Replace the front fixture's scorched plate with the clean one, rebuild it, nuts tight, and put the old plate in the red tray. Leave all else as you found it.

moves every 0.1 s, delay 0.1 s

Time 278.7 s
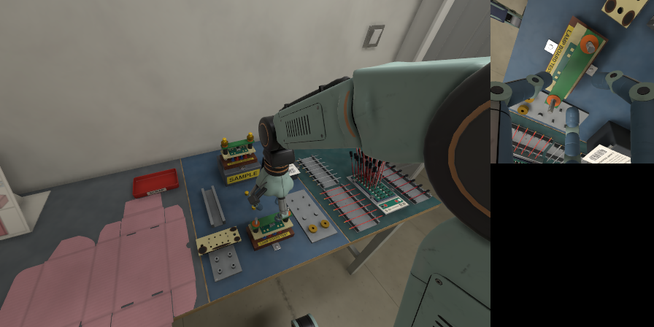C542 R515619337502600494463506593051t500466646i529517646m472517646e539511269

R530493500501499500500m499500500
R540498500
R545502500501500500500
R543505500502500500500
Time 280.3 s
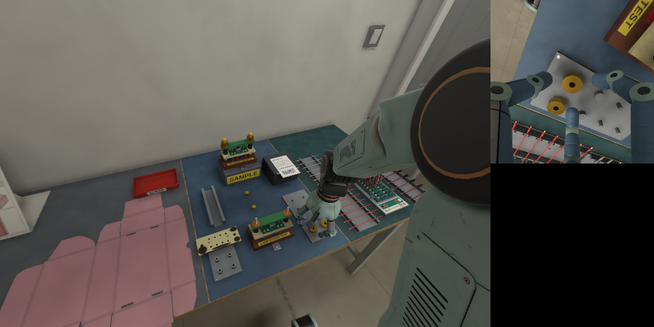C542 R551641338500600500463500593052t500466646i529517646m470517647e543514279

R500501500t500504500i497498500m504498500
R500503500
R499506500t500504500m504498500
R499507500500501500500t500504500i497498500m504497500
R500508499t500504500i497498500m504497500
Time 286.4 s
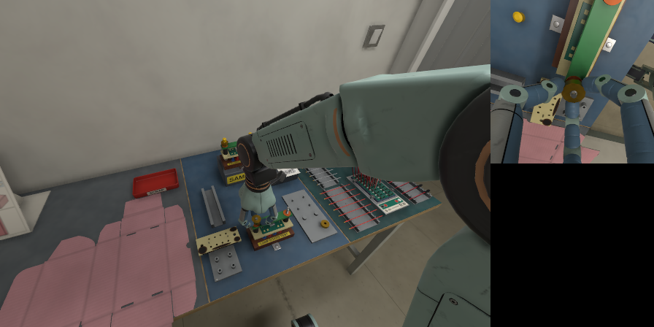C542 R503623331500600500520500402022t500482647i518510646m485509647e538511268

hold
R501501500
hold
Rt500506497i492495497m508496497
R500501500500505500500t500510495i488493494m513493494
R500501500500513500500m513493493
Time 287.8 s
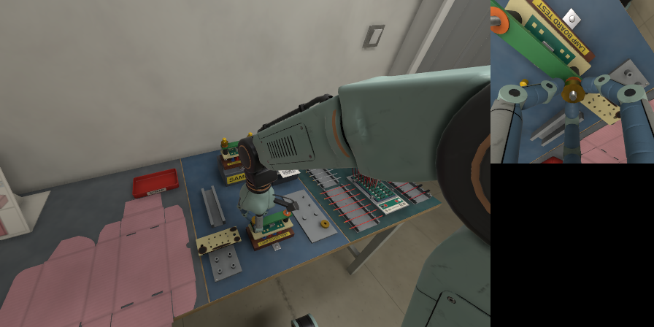C542 R504624331500600501413501450021t500482646i518510646m485508646e538511268

R500500498500554501500
R500500498500556501500
R500500499499557501500
R499500499499556501500
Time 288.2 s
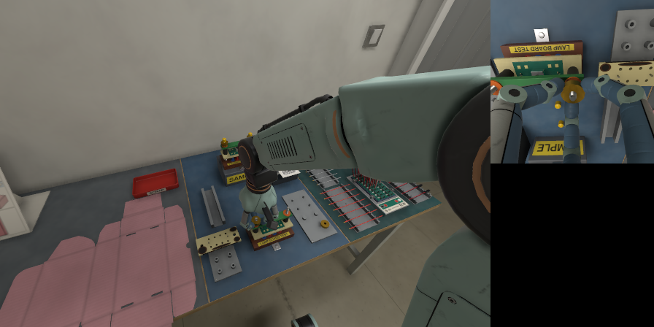C542 R504624331500600501404500529021t500482646i517510645m485508646e538511268

R499500499500555500500
R499500499500556500500
R498500499500555501500
R498500499500555501500
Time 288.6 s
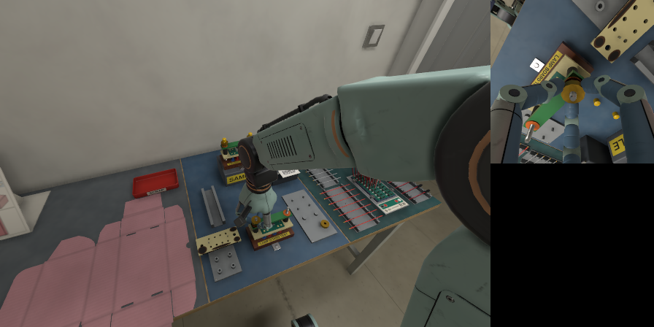C542 R504624331501600500457500590021t500482646i517510645m485508646e538511269

R499500500500556501500
R499500500500556501500
R498500500500556501500
R498500501500555500500
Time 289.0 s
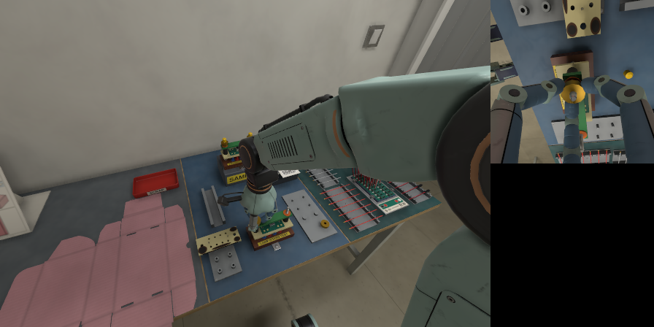C542 R504624331500600500537500593021t500482646i517510646m485508646e538511269

R499500501500555500500
R499500501500556501500
R499500502501556501500
R500500502500556500500
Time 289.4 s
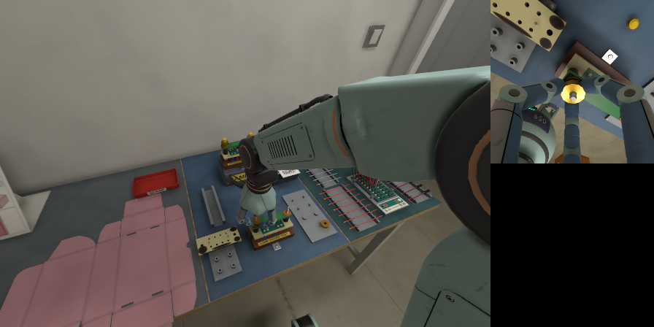C542 R504624331500600499589500545021t500482646i517510646m485508646e538511269

R500500502500555500500
R500500502500556501500
R501500502501555501500
R501500502500553500500
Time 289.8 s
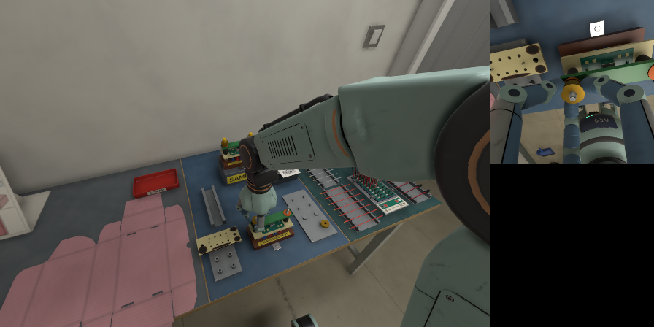C542 R504624331500600499590500456021t500481646i517510645m485508646e538511269

R501500502500533500500i489493495m514495494
R502500501500512500500
hold
hold
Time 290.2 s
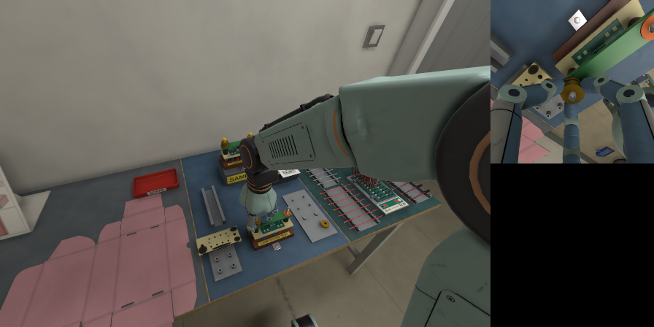C542 R504624331499600500565500424021t500481646i517510646m484508647e538511269

R502500501500498500500t500508497i492494496m511496495
R502500501500495500500t500503499i497498499m504499499
R502500501501491499500t500499500i501500500m499501500
R501500501501486499500t500497500i503502500m498502500
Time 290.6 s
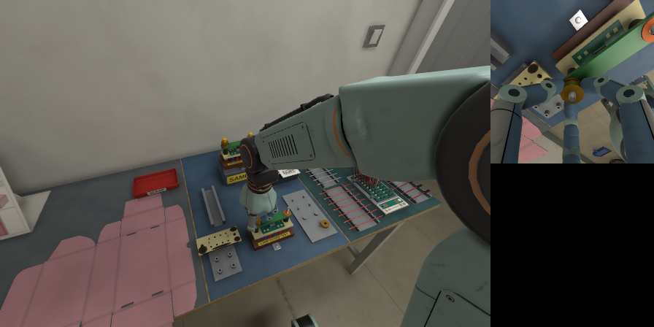C542 R504624331499600499568500427022t500481646i517510646m483507647e538511269

R501500501500476500500t500497500i504501500m498502500
R501500501500464500500i503501500
R500500500500454500500i501500500
R500500500500447500500m499501500
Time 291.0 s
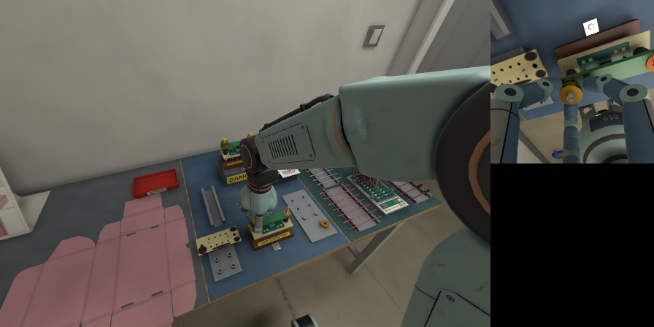C542 R504624331500600500592500461029t500478646i520512646m480509647e538511269

R500500500500444500500m498502499
R500500500501443500500
R500500500501443500500t500499500i500500501m499502500
R500500500500445499500i501500501
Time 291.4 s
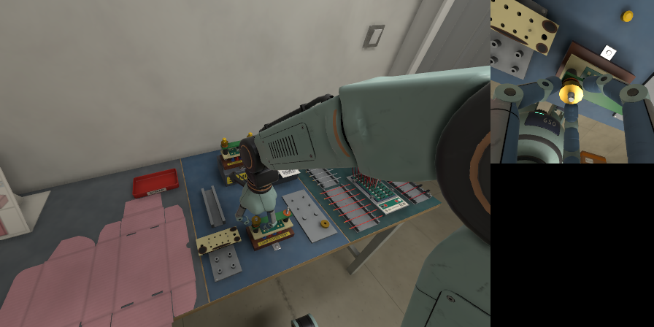C542 R504624331500600500590500543030t500477646i520511646m479511646e538511269

R500500500500445499500
R500500500500443500500
R500500500500444500500
R500500500500444500500t500499500i500501500
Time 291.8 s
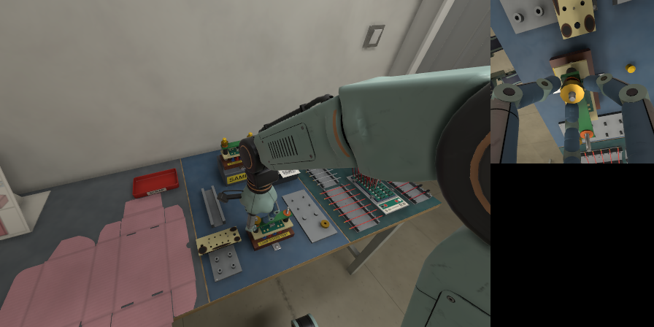C542 R504624331500600500529500596032t500476646i521511647m479512647e538511269

R500500500500444500500
R500500500500443500500
R500500500500444499500
R500500500501444499500
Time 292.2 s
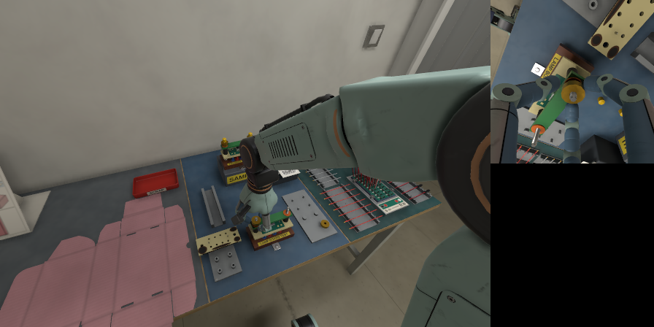C542 R504624331500600500448500586033t500476646i521512647m479512647e538511269

R500500500501443500500
R500500500500444500500
R500500500500443499500
R499500500500444499500
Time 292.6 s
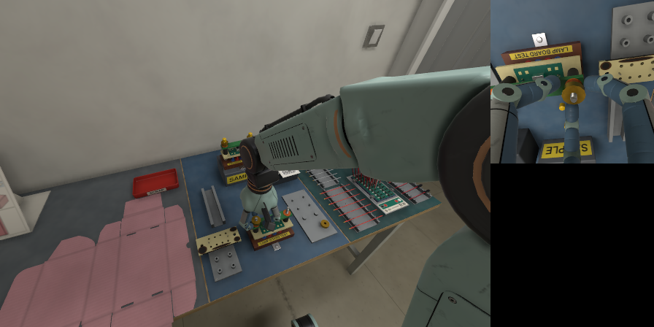C542 R504624331500600500402500518033t500475646i521512647m479512647e538511268

R500500500500444500500
R500500500500444500500
R500500500500444500500
R500500500500443500500
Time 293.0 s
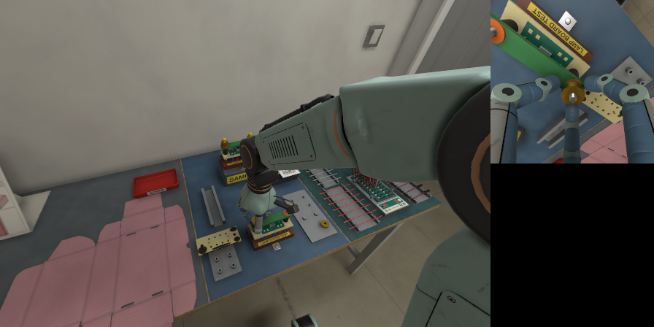C542 R504624331500600500421500439033t500475646i521512647m479512647e538511268

R500500500501444500500
R500500500501444500500
R500500500501444499500
R500500500500448499500
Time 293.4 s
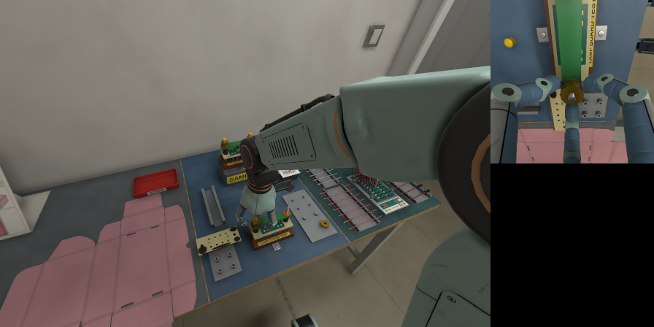C542 R504624331499600500494500400033t500475646i521512647m479512647e538511268

R500500500500468500500
R500500500500487500500
hold
hold
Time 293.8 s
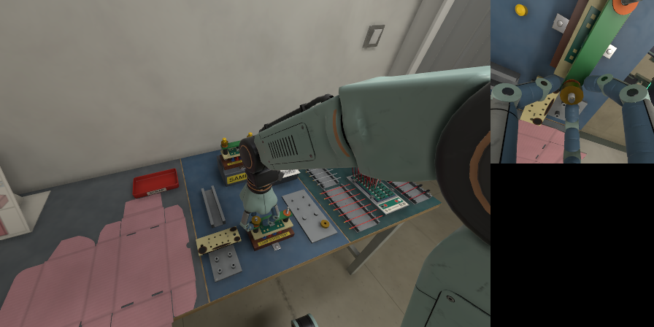C542 R504624331500600500533500405033t500475646i521512647m479512647e538511269

R500500500500502500500t500505500i496497500m505498500
R500500500500504500500
R500500500500504500500i496497500m505497500
R500500500500505500500t500505500i495497500m505497500
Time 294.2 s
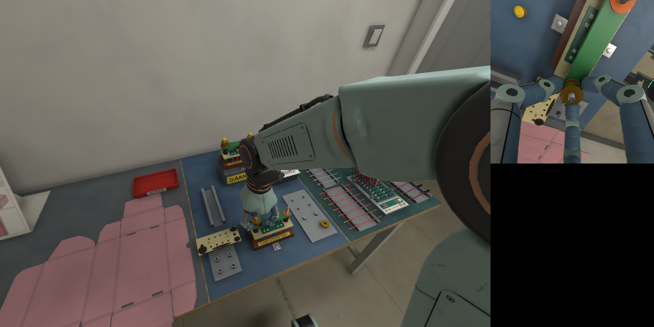C542 R504624331500600500529500404025t500479647i518510647m482511647e538511269

R500500500500508500500t500501500i498499499m502498499
R500500500500513500500t500505498i493496496m507496496
R500500500500524500500t500508496i488494493m512492493
R500500500500535501500t500511495i485493492m515491492
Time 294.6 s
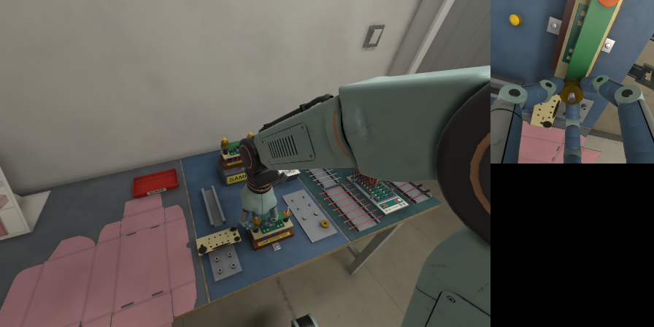C542 R504624331500600500513500401023t500481647i517509647m483510647e538511269

R500500500500546501500m514491492
R500500501500553500500t500506497i490496496m509493495
R500499501500556500500t500507496i489495495m510492494
R500499501500556500500t500508496i487494494m512491493
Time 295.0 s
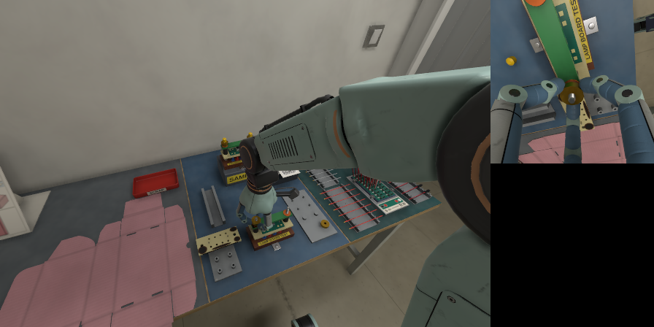C542 R504624331500600500446500416022t500482646i517509646m484511647e538511269

R500500501500555501500t500509496i486493493m513490493
R500499501500556501500
R501499501500557500500
R501500501499557500500i485494493m513489493
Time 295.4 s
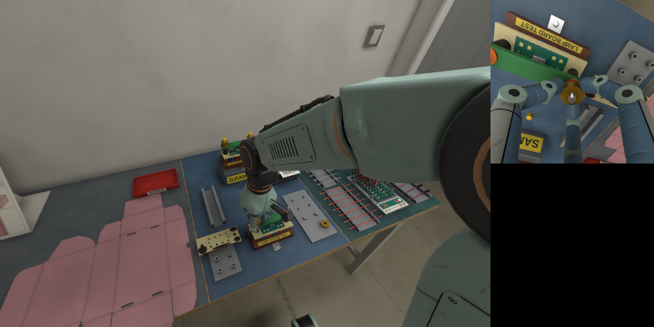C542 R504624331500600500401500484022t500482646i517509646m484511647e538511268

R501499501500556501500
R501499501500557500500
R501500501500557500500
R501500501500556500500
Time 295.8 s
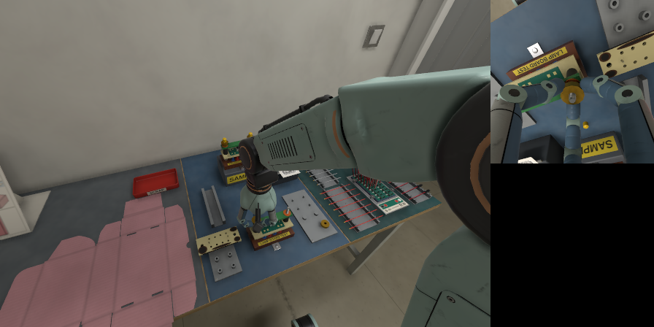C542 R504625331500600500422500562021t500482646i517509647m485510647e538511269

R501499500500557501500
R501500500500555501500
R501500500500556500500
R501499500499556500500m511489493
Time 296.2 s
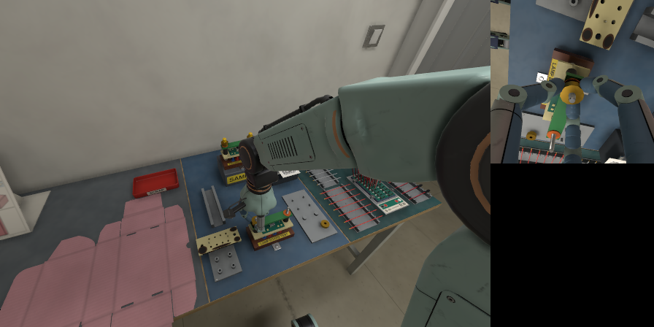C542 R504625331500600500494500600021t500481646i517509647m485510647e538511269

R501500500499556501500
R501500500500555500500
R501499499500555500500
R501500499500556500500
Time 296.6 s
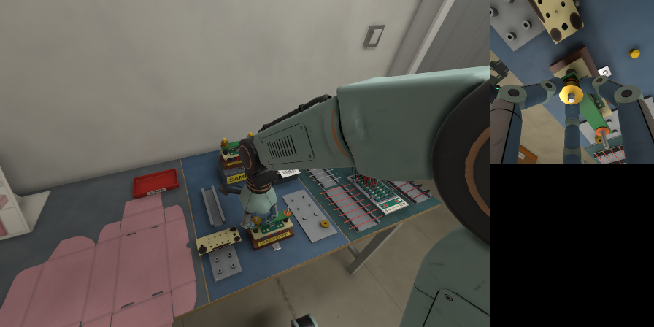C542 R504625331500600500570500572021t500481646i516509646m484509647e538511269

R501500499500557500500
R501499499500555500500
R500500500500556501500
R500500500500556501500
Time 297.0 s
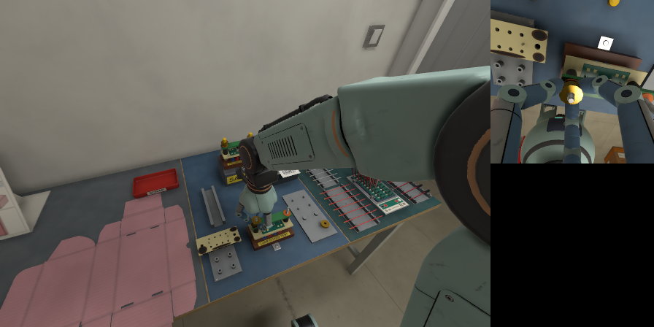C542 R504625331500600500600500496021t500481646i516509646m484509647e538511269

R500499500499556500500
R500500500499552500500
R500500500500532500500
R500499500501513500500
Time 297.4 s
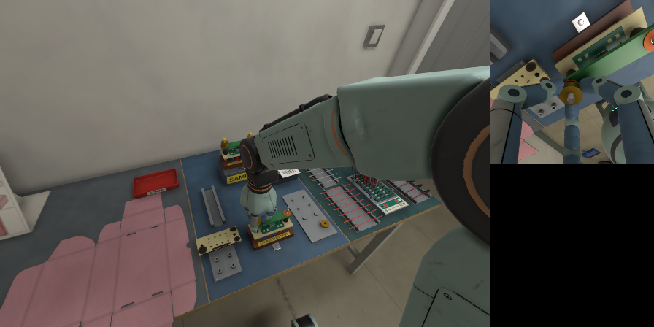C542 R504625331500600499569500427021t500481646i515509646m483509647e538511269

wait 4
Ri488494493m513491492
R499499500
hold
hold
R500499500500498500500t500508497i490495496m510493495
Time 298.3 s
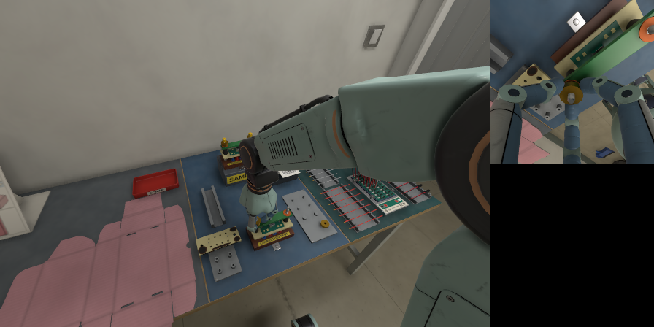C542 R504625331500600500565500424022t500481646i516509646m483509646e538511269

R500499500500496500500t500503499i497498499m503498499
R499499500500492500500t500499500i501501500m499501500
R500499500500487500500t500497500i503502500m497502500
R500499500500476500500t500496500
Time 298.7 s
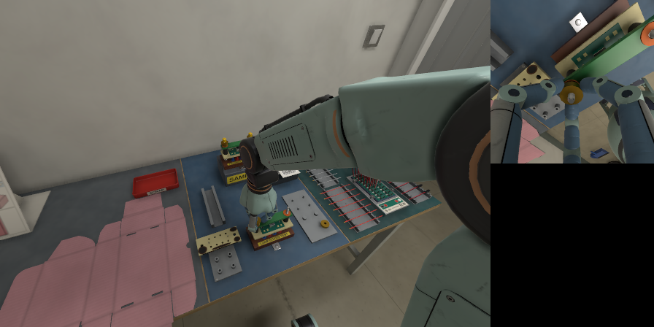C542 R504625331500600500570500429024t500480646i517510647m482510647e538511269

R500500500500464500500
R500500500500454500500t500499500i502501500m498501500
R500500500500448499500t500499500i502501500m499501500
R500500499500445499500
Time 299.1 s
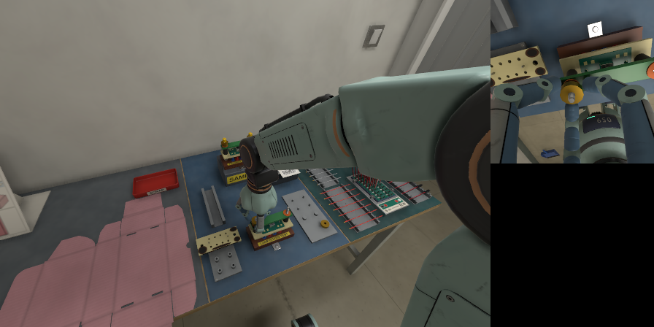C542 R504624331500600500596500471030t500477646i519511646m480511647e538511269

R500501499500444500500
R500500500500443500500i501500500
R500500500500445500500
R500500500500445500500
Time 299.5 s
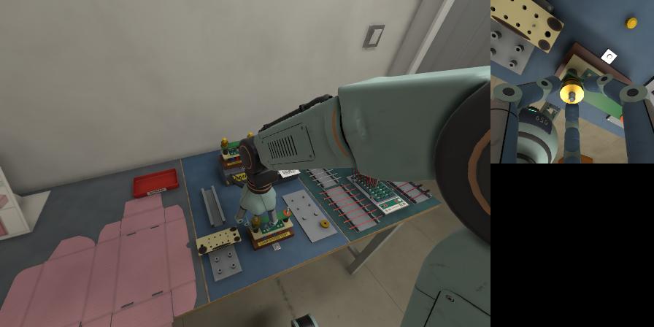C542 R504624331500600500585500552032t500476646i520512646m479512647e538511269

R500500500500443500500
R500500500500443500500
R500500500501443499500
R500500500501444499500
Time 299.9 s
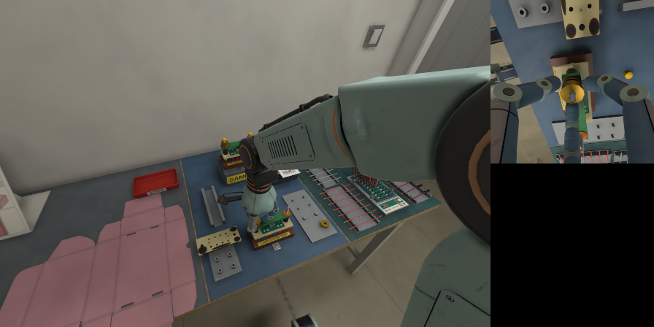C542 R504624331500600500518500598032t500476646i521512646m479512647e538511269

R500500500500445500500
R500500500500443500500
R500500500500443500500
R500500500500444499500
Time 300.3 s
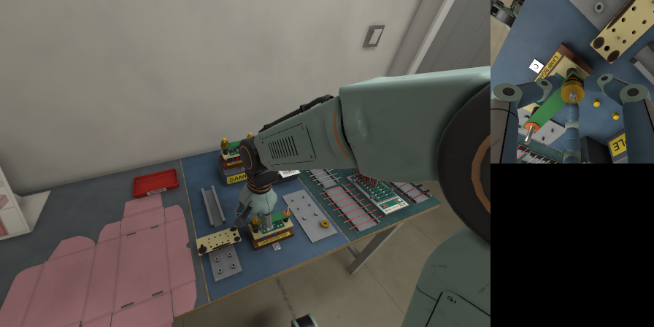C542 R504624331500600500439500579032t500476646i521512646m479512647e538511268

R500500501500444499500
R500500500500444500500
R500500500500444500500
R500500500501444500500
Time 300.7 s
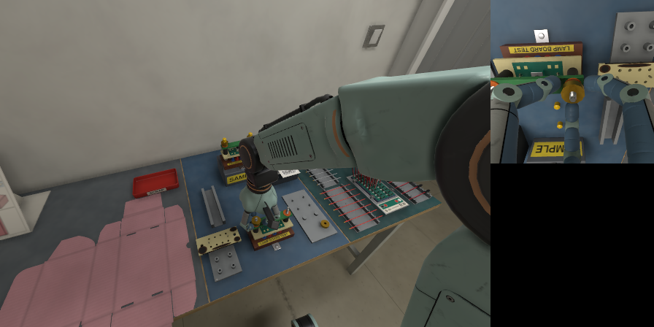C542 R504624331500600500400500508032t500476646i521512646m479512647e538511269

R500500500501444500500
R500500500500444499500
R500500500500444499500
R500500500500445500500
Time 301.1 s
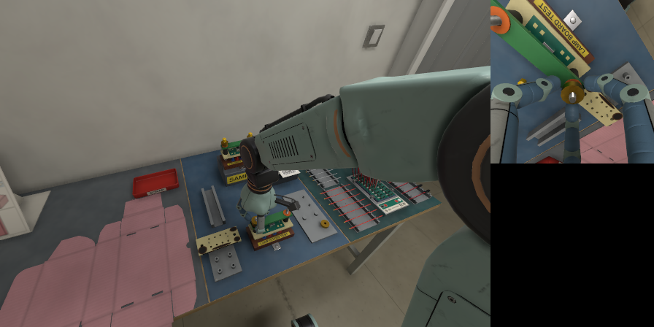C542 R504624331500600500428500430032t500476646i521512646m479512647e538511269

R500500500500444500500
R500500500501444500500
R500500500501448500500
R500500500500467500500
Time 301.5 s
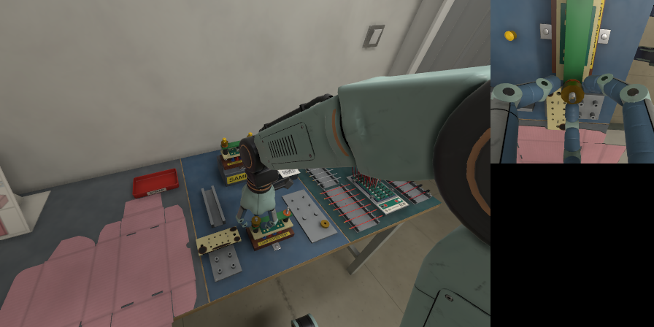C542 R504624331500600500503500400032t500476646i521512646m479512647e538511269

R500500500500488500500
hold
hold
hold
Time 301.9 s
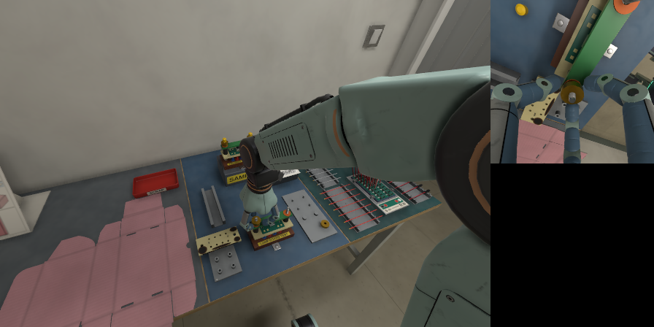C542 R504624331499600500532500405032t500476646i521512646m479512647e538511269

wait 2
R501501500
hold
R500500500
hold
Rt500505500i496498500m505498500
R500500500500501500500
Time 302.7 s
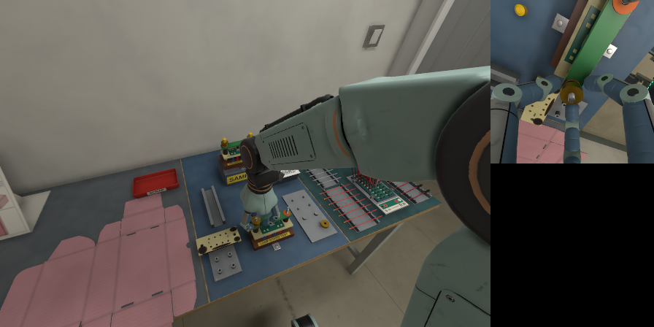C542 R504625331499600500532500405032t500476646i521512646m479512647e538511269

R500500500500503500500i496498500m505497500
R500500500500504500500t500499500i496497500m500500499
R500500500500505500500t500499500i496497500m500500499
R500500500500508500500i498499500
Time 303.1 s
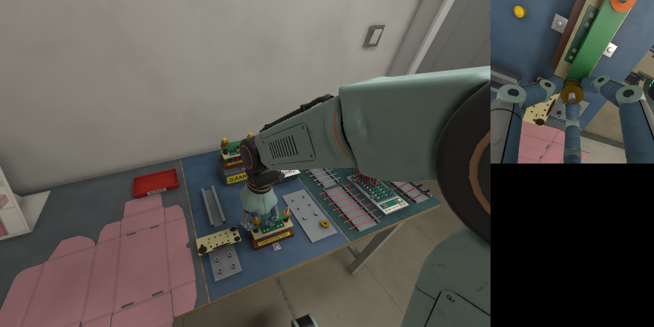C542 R504624331499600500528500404025t500479647i517510647m482511647e538511269

R500500500500513500500t500505498i496498497m507496497
R500500500500524500500t500508497i493496496m510494496
R500500500500535500500t500506498i494497497m508495497
R500500500500546500500t500506498i492498497m508494497
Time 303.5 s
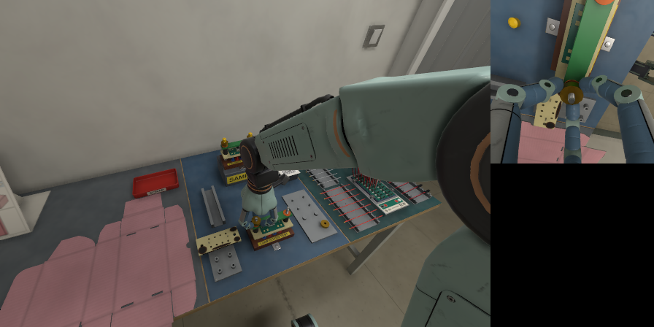C542 R504625331500600500507500400023t500480646i516508646m483511646e538511269

R500500500500553500500t500506498i490497496m509492496
R500500500499555500500t500507497i489497495m511491495
R500500500499557501500t500508497i488496494m512491494
R500500500500556501500t500509496i486495493m513490493
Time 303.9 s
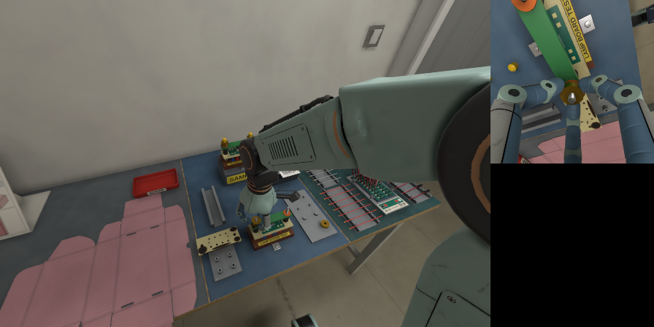C542 R504625331500600500438500422022t500481646i516508646m484511647e538511269

R500500500500556500500t500510496m514490492
R500500501500555500500t500509496m514489492
R500500501500556500500i485495493
R500500501500557500500i485496493
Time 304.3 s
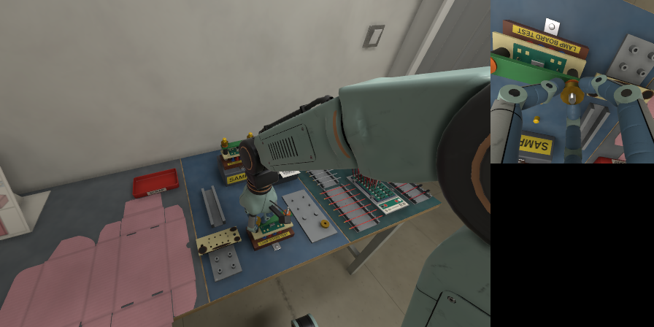C542 R504625331500600500400500493021t500482646i516508646m484511646e538511269

R501500501499555501500
R501500501500556501500
R501500501500556500500
R501500501500557500500
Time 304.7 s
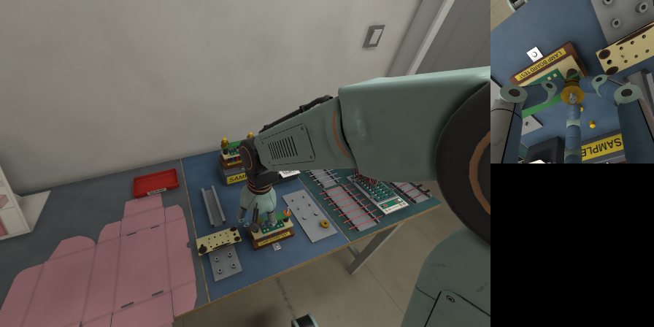C542 R504625331500600500428500570021t500482646i517508646m485511646e538511269

R501500501500556501500i485497493m512489492
R501500500500555501500
R501500500499556500500
R501500500499556500500
